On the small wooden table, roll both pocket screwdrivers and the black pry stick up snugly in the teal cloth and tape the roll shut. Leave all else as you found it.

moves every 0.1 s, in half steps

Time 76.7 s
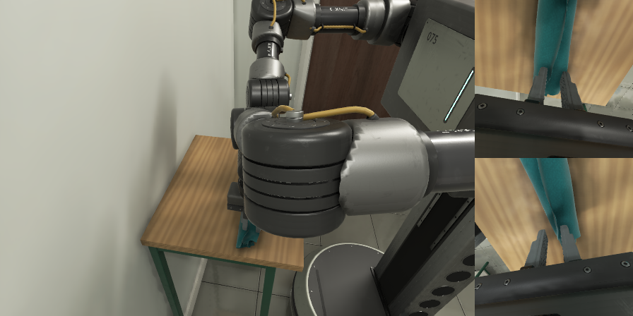C539 R516640382500600500402500520022e520539435 L510640353500600500598500480022e514543299

R521474495 L521474495
R514458497 L514458497
R506454500 L508454499
R504466501 L503466501
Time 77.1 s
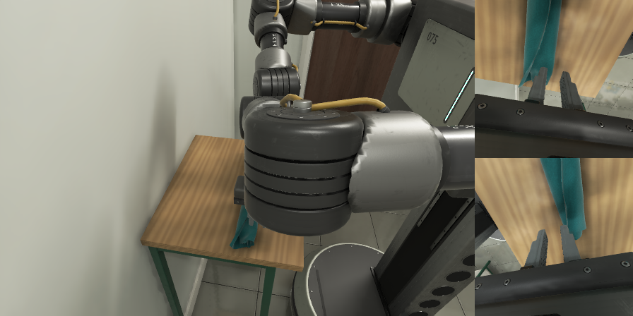C539 R519633382499600500402499520022e521535435 L513633352499600501598501480022e514538297

R501486502
hold
hold
hold
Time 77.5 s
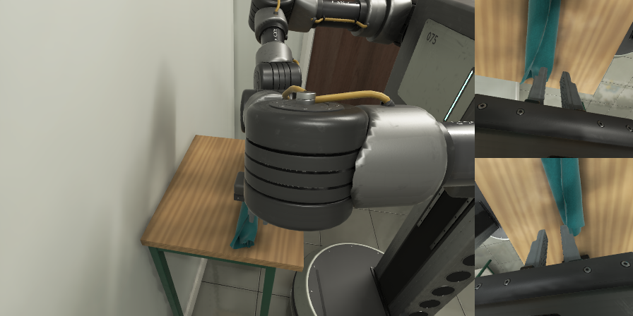C539 R519631382500600500402500520022e521533436 L513631352500600500598500479022e514537297

R500468511500500500503 L491482475504500499510
R498434524500500500507 L481462447509500497525
R497404533500498500500 L472444421516500497500
R498400537502492499500e519420546 L468444409520500495533
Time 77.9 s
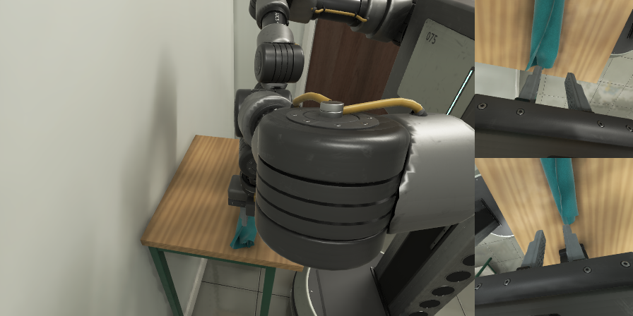C539 R519623385499600500402500520029e522526441 L510627346501600504598500480037e517534284

R498420537502470499500e520430539 L459450402520500497500e552474371
R497450535500446500500e518450532 L455460401520500495522
R496476531499432498500 L450472401518500496500
R497488527499430498500 L446482402516500497513
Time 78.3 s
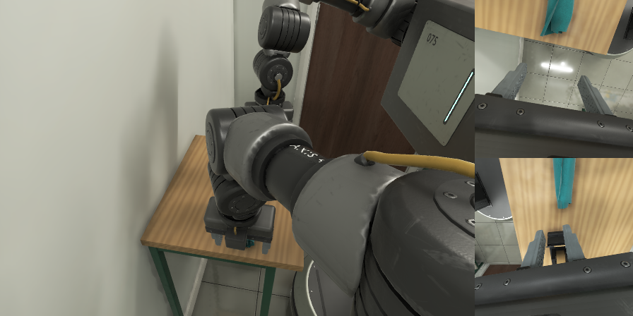C539 R518608393499600500401499489029e525514449 L501617324504598520598500479081e528530260

R497496522502430499500 L453488415514500497500
R497500522502430499500 L464490434510500499500
R500502523500430500500 L481494464
R500502523500430500500
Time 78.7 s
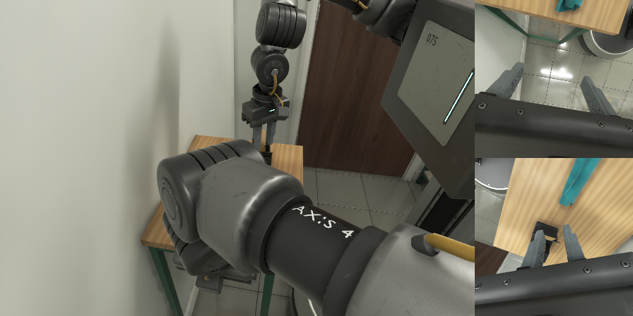C539 R518608397500600500417500444029e526513452 L494615310506596527598500479090e534531251

R498504524500430500500e507488513
R497504522500430500500e507486513
R498504520500430500500 L499500498
R498502520500430500500
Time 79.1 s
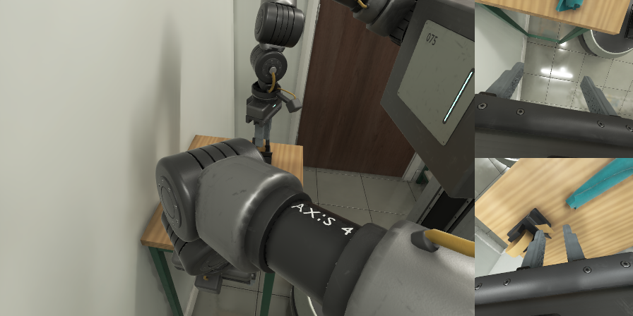C539 R517609401500600500453500412029e528511455 L493614310505596527598500479090e534531252

R498502518500436500500
R498502518500446500500
R500502511500468500500
hold
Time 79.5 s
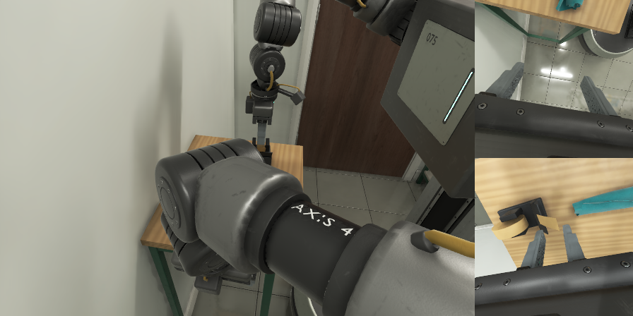C539 R517609405500600500488500401029e528510457 L493615310505596527598500479090e534531252

hold
R500500500500500500500
R500500500
hold
R502510499500498500500
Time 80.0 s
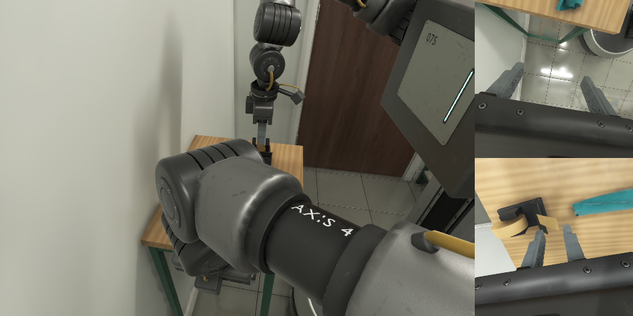C539 R517609405500600500489500401029e528510457 L493615310505596527598500479090e534531252

R506526500500494500500
R506538500500494500500
R504538501
R501528502
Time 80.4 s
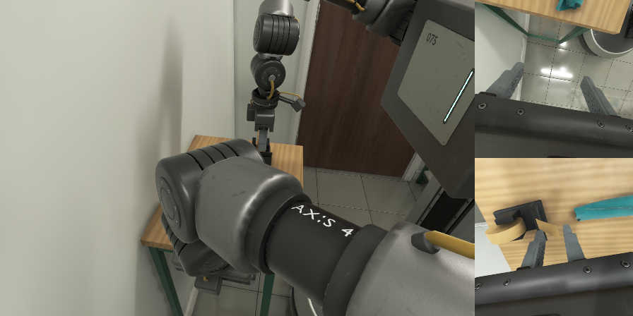C539 R518615404500600500492500400029e526515457 L493615310505596527598500479090e534531252

R502514499
R500504500
hold
R500500500500500500471
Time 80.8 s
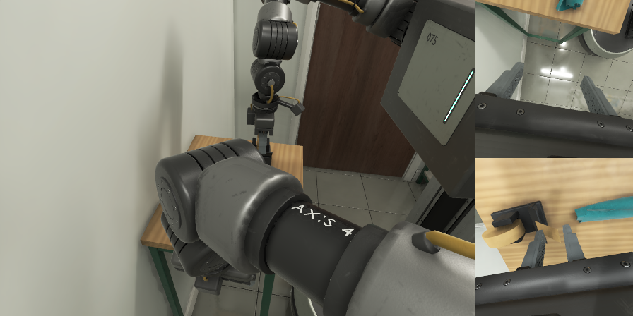C539 R518617405500600500492500400029e526516457 L493615310505596527598500479090e534531252

hold
hold
hold
hold
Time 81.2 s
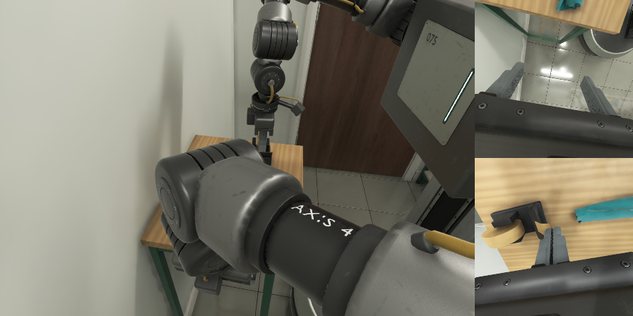C539 R518617404500600500492500400001e526516456 L493615310505596527598500479090e534531252

hold
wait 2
R502492512e506488511
R502488523498500501500e511484524
R502486529494500502500
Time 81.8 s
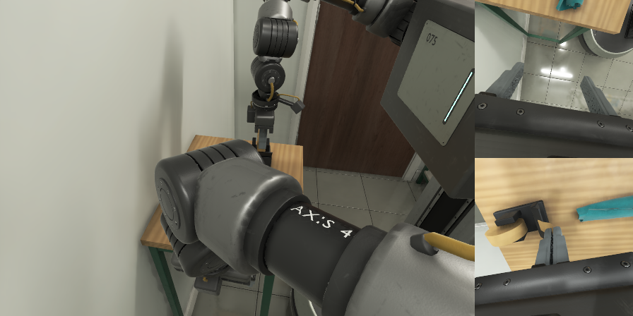C539 R518616406500600500492500400001e527515459 L493615310505596527598500479090e534531252

R504490528492500501500
R503494527487500500500
R502496523483500500500
R501498521479500501500
